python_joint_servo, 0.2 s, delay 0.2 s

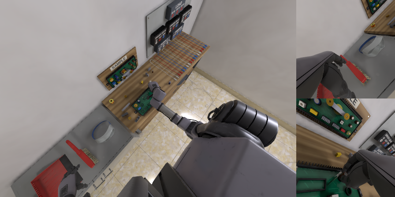R joints -10 4 95 -27 -46 44, 447 -358 862, 16 -9 -98, 85 -49 19, 4, tips 15 39 123, 21 59 125, 5 57 125, -12 43 56, -28 40 51. L joints -35 46 131 16 -51 25, 345 373 974, 6 7 -100, -98 17 -5, 96, tips 15 12 123, 26 -105 124, 5 -106 125, -16 -106 122, -40 -102 103. Torso joints 578. Base. Camera 197 -42 1666, 24 -27 -93, -75 -66 0
right.servo_j([-0.173, 0.072, 1.661, -0.477, -0.807, 0.776])
right.gripper.move(0.004)
right.move_thumb(0.015, 0.039, 0.123)
right.move_index(0.021, 0.059, 0.125)
right.move_middle(0.005, 0.057, 0.125)
right.move_ring(-0.012, 0.043, 0.056)
right.move_little(-0.028, 0.040, 0.051)
left.servo_j([-0.619, 0.801, 2.290, 0.282, -0.887, 0.434])
left.gripper.move(0.096)
left.move_thumb(0.015, 0.012, 0.123)
left.move_index(0.026, -0.105, 0.124)
left.move_middle(0.005, -0.106, 0.125)
left.move_ring(-0.016, -0.106, 0.122)
left.move_little(-0.040, -0.102, 0.103)
torso.move(0.578)
base.move(0.000, 0.000, 0.000)

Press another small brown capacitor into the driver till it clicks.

right.servo_j([-0.129, 0.092, 1.663, -0.349, -0.923, 0.692])
right.gripper.move(0.000)
right.move_thumb(0.017, 0.062, 0.113)
right.move_index(0.021, 0.044, 0.119)
right.move_middle(0.005, 0.045, 0.119)
right.move_little(-0.027, 0.040, 0.051)
left.servo_j([-0.621, 0.804, 2.290, 0.281, -0.886, 0.437])
